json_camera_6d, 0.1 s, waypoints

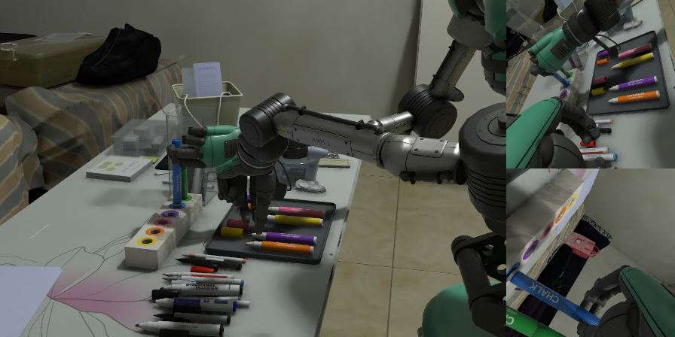R -141 -34 1272, -84 -11 53, -54 27 -80, 12, tips 15 33 125, 23 60 125, 6 61 125, -10 43 56, -22 42 51. L 3 81 1048, 0 94 35, 32 33 -89, 24, tips 15 -28 124, 24 -66 126, 7 -66 125, -10 -41 66, -21 -39 60. Base. Camera 1016, 0 -94 -35
{"right": {"position": [-0.141, -0.034, 1.272], "rotation": [0.053, 0.957, 0.284, -0.542, 0.266, -0.797], "gripper": 0.012, "thumb": [0.015, 0.033, 0.125], "index": [0.023, 0.060, 0.125], "middle": [0.006, 0.061, 0.125], "ring": [-0.010, 0.043, 0.056], "little": [-0.022, 0.042, 0.051]}, "left": {"position": [0.003, 0.081, 1.048], "rotation": [0.948, -0.114, 0.297, 0.318, 0.330, -0.889], "gripper": 0.024, "thumb": [0.015, -0.028, 0.124], "index": [0.024, -0.066, 0.126], "middle": [0.007, -0.066, 0.125], "ring": [-0.010, -0.041, 0.066], "little": [-0.021, -0.039, 0.060]}, "base": [0.000, 0.000, 0.000]}

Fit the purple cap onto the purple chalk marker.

{"right": {"position": [-0.141, -0.025, 1.275], "rotation": [0.063, 0.959, 0.275, -0.538, 0.265, -0.800], "gripper": 0.000, "thumb": [0.017, 0.045, 0.121], "index": [0.022, 0.054, 0.123], "middle": [0.007, 0.056, 0.123], "ring": [-0.011, 0.042, 0.056], "little": [-0.022, 0.042, 0.051]}, "left": {"position": [0.003, 0.081, 1.049], "rotation": [0.948, -0.114, 0.296, 0.318, 0.330, -0.889], "gripper": 0.024, "thumb": [0.014, -0.027, 0.124], "index": [0.024, -0.067, 0.126], "middle": [0.007, -0.066, 0.125], "ring": [-0.010, -0.041, 0.066], "little": [-0.021, -0.039, 0.059]}, "base": [0.000, 0.000, 0.000]}
